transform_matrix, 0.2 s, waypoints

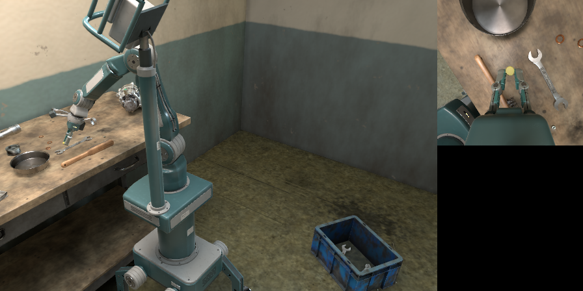R 434 189 982, 22 44 -87, 90 -44 0, 14. Base. Camera -894 938 1748, 50 -71 -49, -81 -58 1
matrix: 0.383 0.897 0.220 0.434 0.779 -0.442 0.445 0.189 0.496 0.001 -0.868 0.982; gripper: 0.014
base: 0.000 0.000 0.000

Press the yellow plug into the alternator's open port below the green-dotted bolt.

matrix: 0.426 0.876 0.226 0.440 0.772 -0.482 0.415 0.134 0.472 -0.002 -0.882 1.001; gripper: 0.000
